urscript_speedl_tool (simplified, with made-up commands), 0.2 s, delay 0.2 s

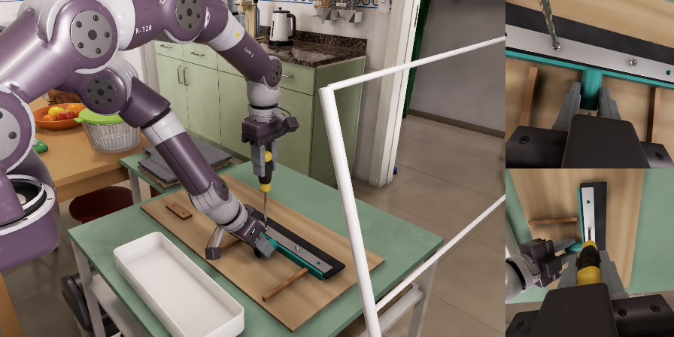R 23 414 848, 2 100 2, 67 -3 74, 29. L 16 585 773, 48 82 31, 64 -9 -76, 28. Base. Camera 616, 0 44 90, 100 1 0

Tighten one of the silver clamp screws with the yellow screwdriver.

right: speedl(in_tool([0.000, -0.001, 0.021, 0.00, 0.02, -0.13]), a=5)
right: rq_move(204)
left: speedl(in_tool([0.000, 0.000, 0.000, 0.00, 0.00, 0.00]), a=5)
left: rq_move(197)
set_base([0.000, 0.000, 0.00])
